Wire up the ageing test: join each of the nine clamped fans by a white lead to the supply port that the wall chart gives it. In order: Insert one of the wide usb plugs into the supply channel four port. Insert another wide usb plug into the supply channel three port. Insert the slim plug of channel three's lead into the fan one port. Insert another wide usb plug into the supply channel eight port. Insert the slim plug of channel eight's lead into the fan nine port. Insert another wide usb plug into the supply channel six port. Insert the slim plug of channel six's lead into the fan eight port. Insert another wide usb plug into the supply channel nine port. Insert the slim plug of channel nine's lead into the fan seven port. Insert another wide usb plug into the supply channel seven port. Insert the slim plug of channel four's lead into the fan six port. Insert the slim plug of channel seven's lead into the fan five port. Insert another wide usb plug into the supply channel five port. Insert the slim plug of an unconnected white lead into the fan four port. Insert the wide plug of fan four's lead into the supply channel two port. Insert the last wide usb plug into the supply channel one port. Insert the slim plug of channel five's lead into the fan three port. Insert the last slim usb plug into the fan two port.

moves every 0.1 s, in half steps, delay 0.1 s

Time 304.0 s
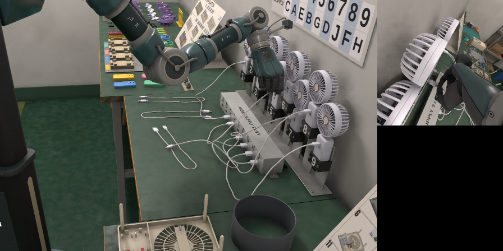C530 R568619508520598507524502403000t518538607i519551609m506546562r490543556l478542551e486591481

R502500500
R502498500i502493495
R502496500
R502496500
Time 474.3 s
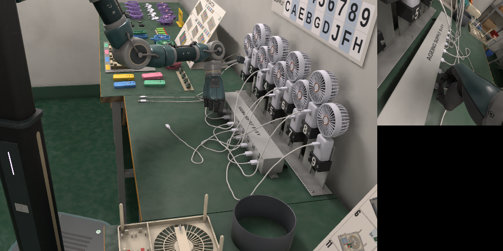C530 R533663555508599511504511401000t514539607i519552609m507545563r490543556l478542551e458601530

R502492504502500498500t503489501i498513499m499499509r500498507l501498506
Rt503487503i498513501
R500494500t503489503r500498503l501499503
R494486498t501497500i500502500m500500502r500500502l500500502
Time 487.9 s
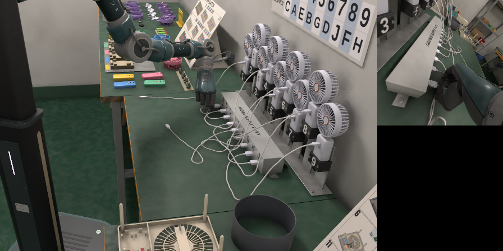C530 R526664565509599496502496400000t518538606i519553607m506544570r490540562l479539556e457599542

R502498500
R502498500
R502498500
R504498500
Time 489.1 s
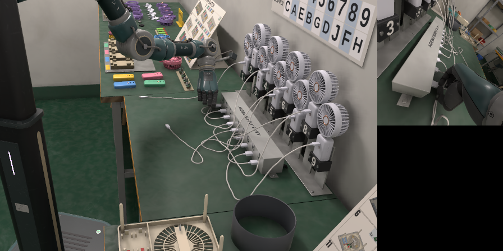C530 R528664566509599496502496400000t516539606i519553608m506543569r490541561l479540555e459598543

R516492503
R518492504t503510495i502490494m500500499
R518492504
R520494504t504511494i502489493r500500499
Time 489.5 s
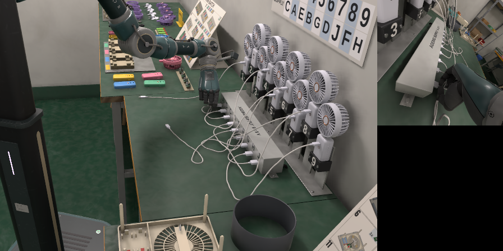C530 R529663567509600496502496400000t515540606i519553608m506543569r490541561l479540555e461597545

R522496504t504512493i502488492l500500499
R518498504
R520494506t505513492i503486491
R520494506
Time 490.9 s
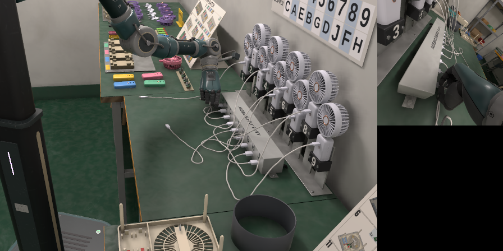C530 R531664567509600496501495400000t514541606i519554608m507544567r490542559l478540554e462596545

Rt503487502i498511500r500497504
Rt503486503i498511501r500499503
R498494498t502494500i500504500m500500502r500500502l500500502
R492484497t500500499i500499500
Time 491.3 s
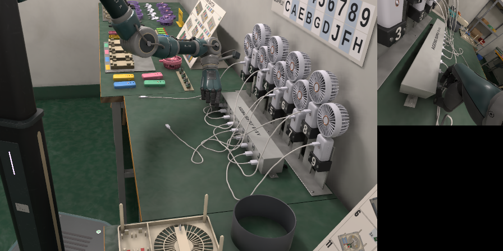C530 R531663567509599496501496400011t517528607i517565608m507543573r490539564l479538558e462596545

R483474493500496498500i500498500r500501501
R464464479502484498500r500501501
R445460463504472498500
R438466451512460499500
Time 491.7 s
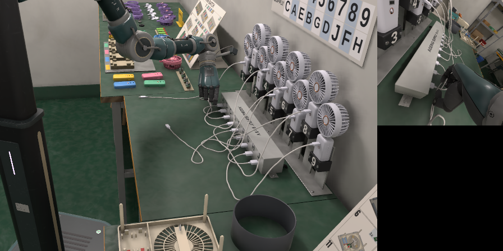C530 R528658566510599497506496400011t517528606i517565608m507543575r490540565l479539559e457600540

R443480441524446502500
R453492436534436507500t500502500i500499500e443506341
R461498440535434513500t500506498i501494498m500500499r500500499l500501500e472480331
R465498445533434517500t500501500i500498500m499500500r500500501e485464346
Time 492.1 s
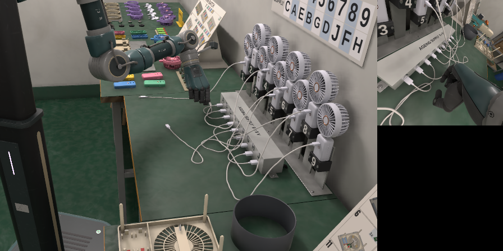C530 R516654555506599516542512410011t517529606i517565608m507543575r490540566l479539559e442606511

R466500447528432520500t501504499i501496499m500500499r500501500e485454368
R464500449523428518500t501511495i502490495m500500497r500501498l501500498e490446383
R462500449515424513500t500499500i500499500m500501500r500500501l501500500e499438392
R462502449510422505500t499496502i499504502r500499501e494440407
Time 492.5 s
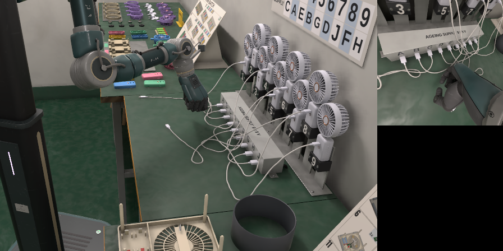C530 R507654544480593532577535446000t518536604i519558605m506543573r490541565l479539559e438596481

R460502448506420497500m500500502e487436417
R458500450506420482500l500500501e479428418
R460500454509424465500e465422419
R461508459514430455500e460424430
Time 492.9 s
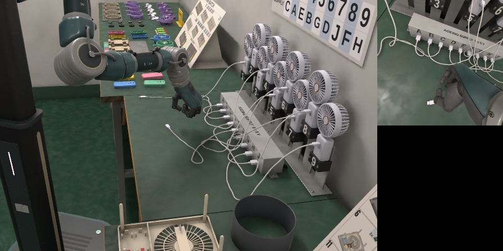C530 R499654532467592520594534500006t517532606i518562607m506543574r490540566l479539559e435582462

R463522463518436453500e475426444
R472534472517454465500e497450466
R487540487509478483500e509488493
R498534500e510508505
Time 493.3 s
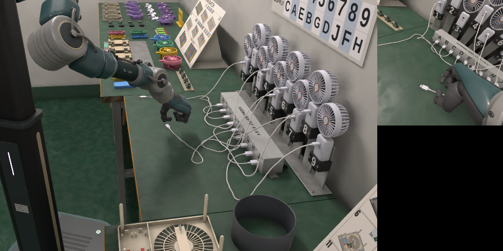C530 R492658524487597520590502544006t517532606i518562607m506543574r490540566l479539560e430568450

hold
hold
hold
hold
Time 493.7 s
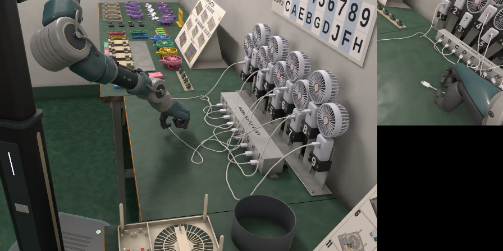C530 R492662524489597521588500547006t517532606i518562607m506543574r490540566l479539560e430569451

hold
hold
R499502506
hold
hold
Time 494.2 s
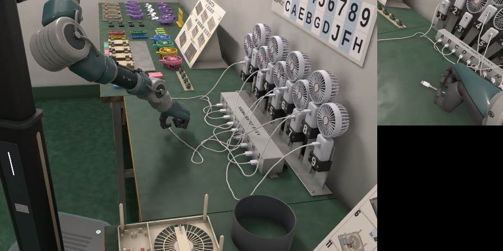C530 R492662524489597521589500547006t517532606i518562607m506543574r490540566l479539560e430569451

hold
R498500504
R494502505
R491502509
R491502509
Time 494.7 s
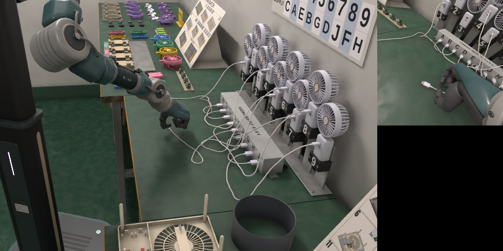C530 R492663525489597521588500547006t517532606i518562607m506543574r490540566l479539560e430570451

R493502509
R493504509
R493504509
R491502507
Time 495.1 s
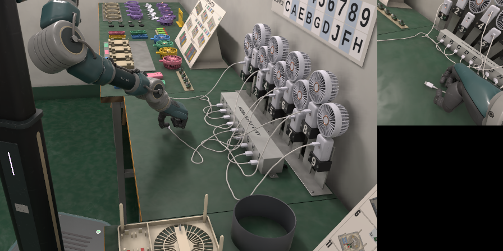C530 R490663526489597522589500547006t517532606i518562607m506543574r490540566l479539560e428571452

R491502507
R491502509502500500500
R493504509
R493504509
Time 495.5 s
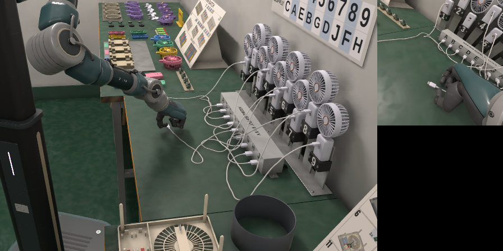C530 R489664528489597522588500547006t517532606i518562607m506543574r490540566l479539560e427573453

R495504508
R500506504
R504508500
R504508502
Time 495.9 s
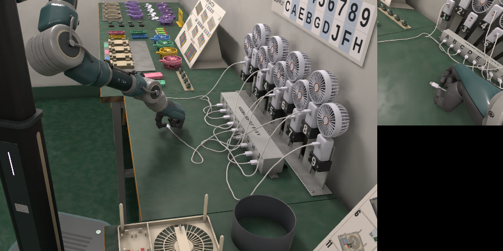C530 R488665529489597522589499547006t517532606i518562607m506543574r490540566l479539560e426574454

R504508502
R504508502
R504508502
R504506502
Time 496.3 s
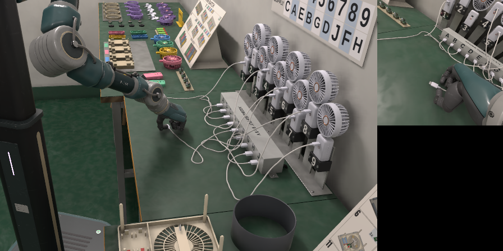C530 R489667529489597522588500547006t517532606i518562607m506543574r490540566l479539560e428575454

R502506502
R502506502
R502506502
R498500502
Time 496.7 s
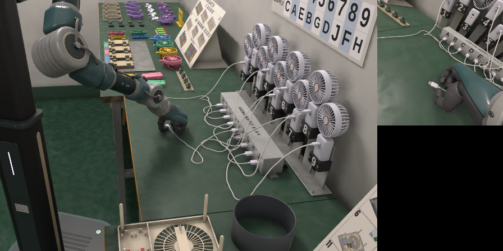C530 R490668529489597522588499547006t517532606i518562607m506543574r490540566l479539560e429575455

hold
hold
hold
hold
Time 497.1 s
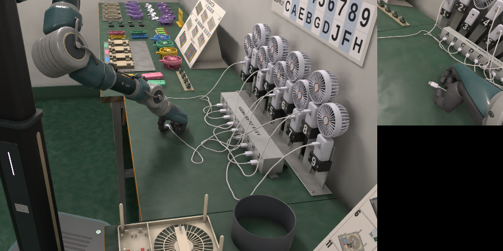C530 R490668529489597522588499547006t517532606i518562607m506543574r490540566l479539560e429575455

Rt500500501
hold
R498504502
R498506502
hold
Rt500499501
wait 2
Rt500502501i500497501
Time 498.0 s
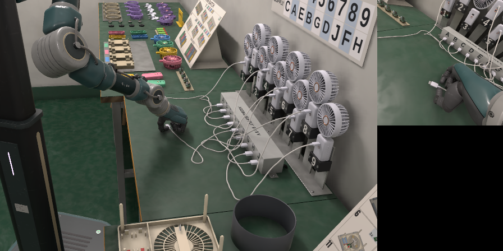C530 R490668529489597522588500547005t518532606i518562607m506543574r490540566l479539560e429575455

Rt500504501i500496501
Ri501495500
R498506502t500503500i501495500
Ri501495500
Rt499502500i500495500
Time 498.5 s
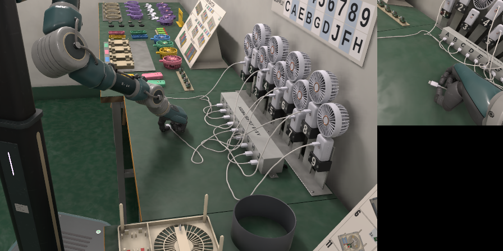C530 R490668529489597522588499547000t518535606i519557608m506543574r490540566l479539560e429575455

Rt500498500i499500500
Rt501508496i502491495m500500498r500501498l500500499
Rt502517490i504484489m500500497r500500497l500500497
Rt502517490i503485489m500500497r500500497
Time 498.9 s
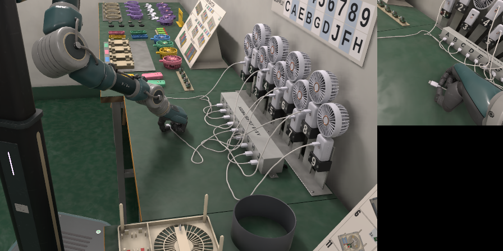C530 R490669529489597522588499547000t518537605i520553607m506543574r490540566l479539560e429575455

R498502502t502518489i502484489m500500497r500500497l501500497
R498494502t502518489m500500497r500500497
R498486502t503519489i504483488m500500497r500500497l501501498
R500480502t503519488i504482487m500500497r500500497l500500498
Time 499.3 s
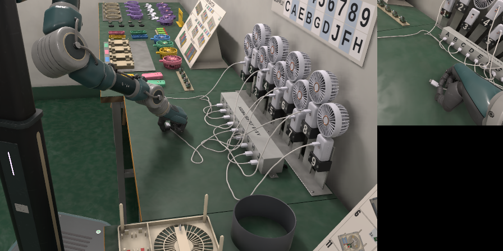C530 R490668529489597522588500547000t518538605i519552607m506543569r490540562l479539556e429575455

R500476502t502516491i503485490m500500497l500500498
R498474504t502512494i503489493m500500497r500501497l500500498
R498478502i502489493m500500497l500501498
R498486502l500501498
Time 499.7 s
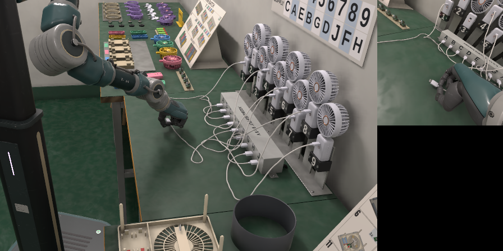C530 R490663529489597522589499547000t517538606i519552608m507543566r490540558l479540553e428573453

Rm500501498r499501499
hold
hold
Rm500501500r500502499l500501499
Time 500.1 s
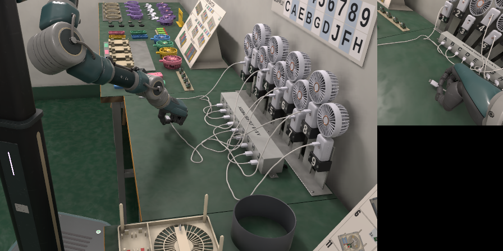C530 R490662529489597522589499547000t517538606i520552608m507544563r490541557l478541551e428572453

hold
hold
hold
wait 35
R500490502
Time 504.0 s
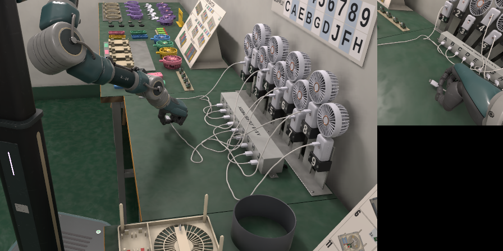C530 R490662529489597522588499547000t517538606i520552608m507545563r490543556l478542550e428572453

R502478504498504502500
R515468511493520517500
R531466519489538535500
R542472526490552545500t502513492i502487491
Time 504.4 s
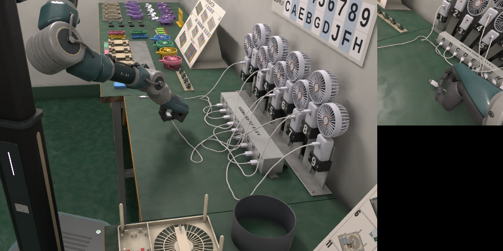C530 R491659529487597521590502544000t517538606i520552608m507545563r490543556l478542550e427573453

R546480526492560549500t502515491i503485490
R550482526496564544500t503518489i504483488
R552480526503568534500t503520487i504481485
R552478528506574519500t504522485i505480483e515548555
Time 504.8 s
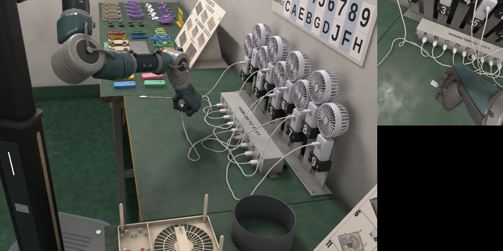C530 R501653534463589528592538500000t517538606i519552609m507545563r490543556l478542550e437582462

R550478530508576503500t505524482i506478480e495550558
R546478530509574485500t504524482e477544554
R542480530507570470500e483528537
R540480529502566458500e498516524
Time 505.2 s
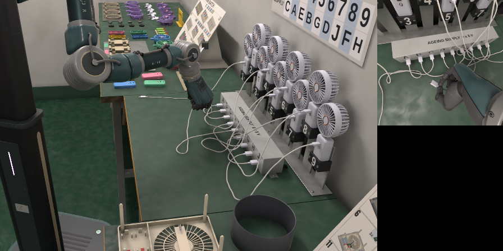C530 R512648541482584551578544456000t517539606i519552609m507545563r490543556l478542550e436592474

R539480531496562453500t504522484i505479482e507522537
R553476539494558457500t503519488i504482486m500500499e520536570
R566470546493556463500t504521486i505480484e529546607
R576466549494550475500t504523483i505478481e538542626
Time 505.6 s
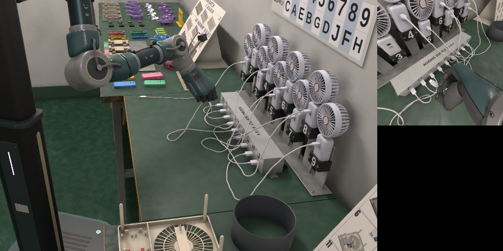C530 R524643548531583547560521423000t517539607i519552609m507545563r490543556l478542550e437598483

R576466549497542488500t504524482
R577468545500534496500t504523484i505479482
R573472538502530502500t504521486i505480484
R565482534499524512500t503516489i504484487r500501499
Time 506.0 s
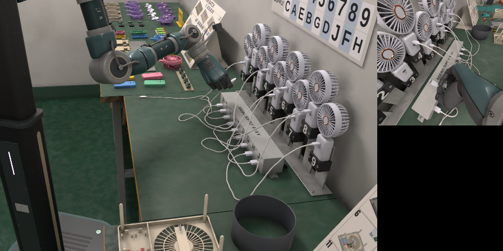C530 R542636558553579531534514407000t517539607i519552609m507545562r490543556l478542550e447604508

R554492529496518522500t502512492i503488491
R533504517496510528500
R512512505495502530500t502512493
R498510498496498520500r500499500
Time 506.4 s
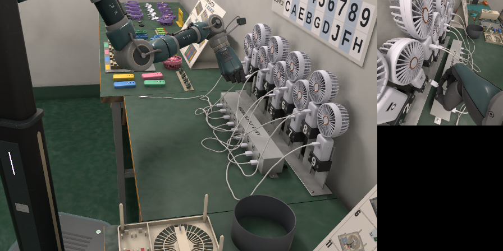C530 R553635563545586522518516403000t517539607i519552609m507545562r490544555l478542550e461600526

Rm500500501
hold
hold
hold
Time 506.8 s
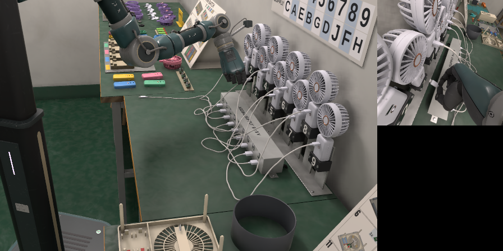C530 R553636563537590521518516403000t517539607i519552609m507545562r490543555l478542550e464598528

hold
R498498496
hold
R498498496
hold
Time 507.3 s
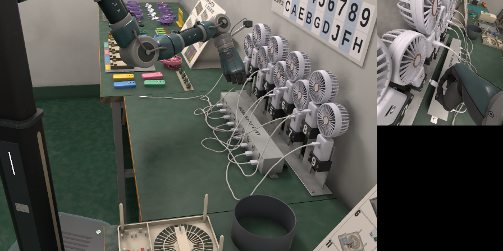C530 R553636563537590521518516403000t517539607i519552609m507545563r490543555l478542550e464598527

hold
hold
hold
hold
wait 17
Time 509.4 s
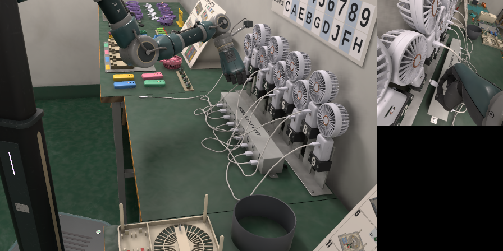C530 R553636563537590521518515403000t517539607i519552609m507545563r490543555l478542550e464598527

hold
hold
hold
R502500498500502498500t502511494i503489493
R506500499498502496500t501510494i502490493e512494499
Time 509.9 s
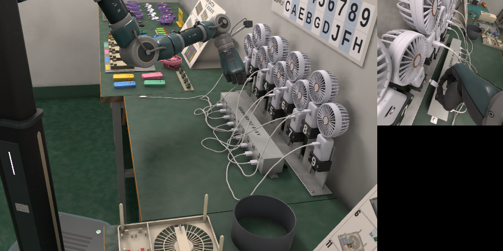C530 R553636563537590521518515403000t517539607i519552609m507545563r490543555l478542550e464598527

R512502499497502494500t501509495i502491494
R518502500497504494500
R514500501t501508496
R508498503i502492495
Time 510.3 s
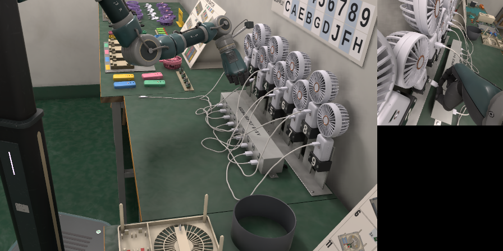C530 R557637563541589519516513402000t517538607i519552609m507545563r490543555l478542550e466597528

R504498500
R504498498t501507496
R504498498
R502498500
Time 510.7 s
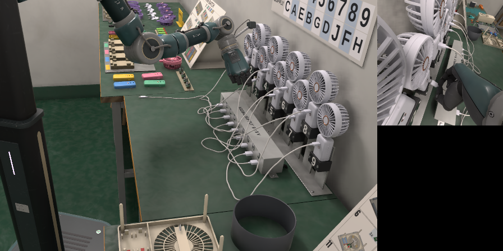C530 R558637563541589518516513402000t517538607i519552609m507545563r490543555l478542550e467596529

R502498500i502493495
R502498500
R502496500
R502496500
